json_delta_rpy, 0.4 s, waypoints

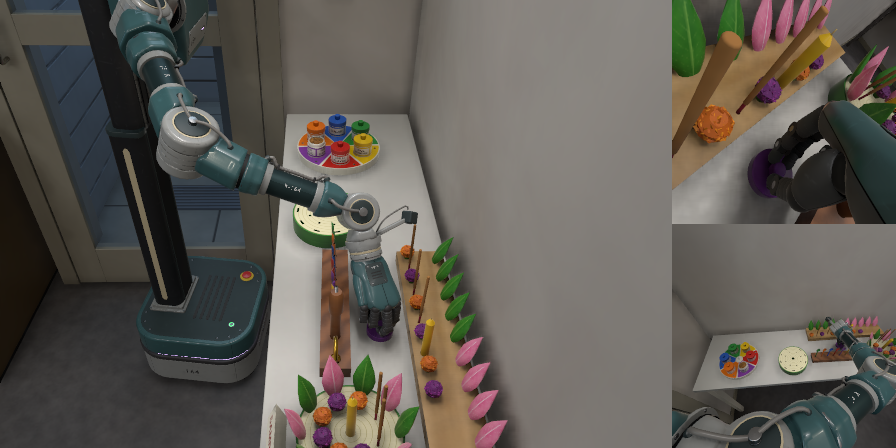R 589 -539 28, 0 -1 -100, 46 -89 0, 9, tips 15 34 125, 24 57 126, 6 59 125, -10 40 65, -21 40 59. Base. Camera 560 -1229 841, -7 76 -64, 99 10 2

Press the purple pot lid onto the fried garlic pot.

{"arm": {"position": {"x": -0.3, "y": -0.1, "z": 17.6}, "grip": 0.00, "thumb": {"thumb_x": 1.2, "thumb_y": 16.5, "thumb_z": -5.0}, "index": {"index_x": -1.5, "index_y": -9.1, "index_z": -3.0}, "middle": {"middle_x": -1.1, "middle_y": -6.6, "middle_z": -3.3}, "ring": {"ring_x": 0.0, "ring_y": 0.0, "ring_z": -5.3}, "little": {"little_x": 0.8, "little_y": 1.1, "little_z": -4.2}}}
